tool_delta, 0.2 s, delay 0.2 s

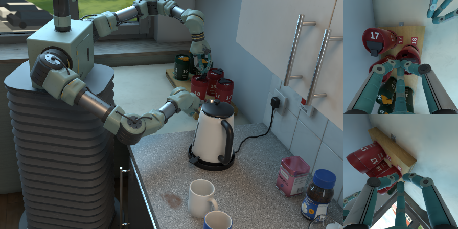R 163 889 1588, 32 56 76, -91 41 8, 11, tips 0 -13 147, 11 7 147, -11 6 147. L 201 770 1733, 26 97 -6, -67 13 -73, 0, tips 0 8 147, 7 -4 148, -7 -4 147. Base. Camera 1827, 3 51 86, 100 -6 0

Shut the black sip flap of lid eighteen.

R500500500500500500500t500500500i500500500m500500500 L505507535500500500500t500497498i494503497m505503497 B500500500
